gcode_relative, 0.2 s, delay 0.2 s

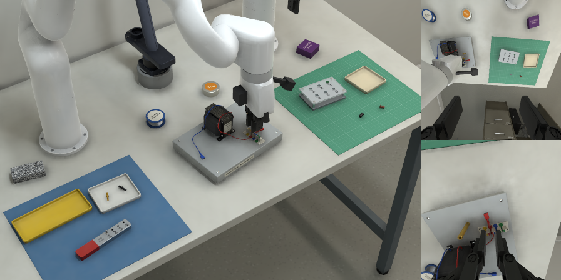R 376 50 83, 0 1 -100, 99 -17 0, 16. L 366 210 368, 0 0 -100, 0 100 0, 89. Camera 1336 -815 1281, -57 43 -70, 61 79 -1

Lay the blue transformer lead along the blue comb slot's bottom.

T1 G91 G1 X3.9 Y-31.5 Z2.9 A0.1 B0.0 C-15.5 S15.7
